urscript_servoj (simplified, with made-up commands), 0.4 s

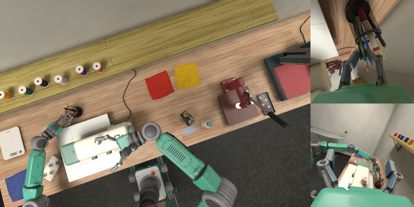R joints 148 17 39 80 57 -66 81, 491 12 531, -16 98 -7, 98 17 5, 116. L joints 86 44 94 64 124 44 120, 748 289 130, 52 -65 -56, 84 51 19, 17. Torso joints 326. Base. Camera 557 -230 1241, 10 -2 -99, -29 -96 -1
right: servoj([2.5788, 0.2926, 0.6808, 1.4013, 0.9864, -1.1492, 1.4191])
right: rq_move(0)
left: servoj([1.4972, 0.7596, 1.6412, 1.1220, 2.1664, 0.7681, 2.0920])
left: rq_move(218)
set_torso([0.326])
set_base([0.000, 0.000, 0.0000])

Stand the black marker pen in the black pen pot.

left: servoj([1.4840, 0.7577, 1.6423, 1.1179, 2.1703, 0.7594, 2.0801])
left: rq_move(255)
